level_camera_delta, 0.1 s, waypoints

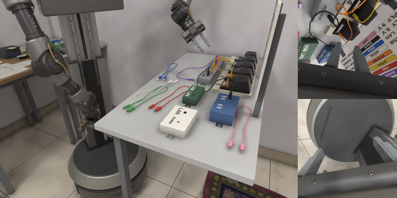R -333 733 912, -5 98 20, -94 -11 32, 110. L 266 262 984, 54 68 -50, 79 -61 2, 28. Base. Camera 1239, -2 48 87, 100 4 0

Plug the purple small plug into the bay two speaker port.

R500499500 L486523492486467521500 B500500500
